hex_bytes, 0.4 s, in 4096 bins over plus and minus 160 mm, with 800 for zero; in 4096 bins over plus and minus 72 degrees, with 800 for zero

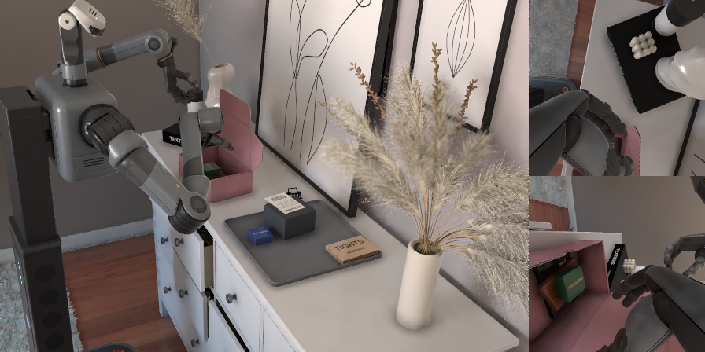R -125 792 1812, 52 70 49, -69 1 72, 70, tips 17 3 124, 28 90 125, 6 90 125, -16 90 121. L -241 687 2034, 87 47 -16, 44 -88 -18, 31, tips 17 -23 124, 26 -69 125, 6 -71 124, -15 -72 121. Base. Camera 1922, 1 45 89, 100 -3 0

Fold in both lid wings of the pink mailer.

6804AE69777778367242C8008008008008008008008008008008008008657549307D588E50FA9680184281A7FF7C68008007DA80A800800800800800800
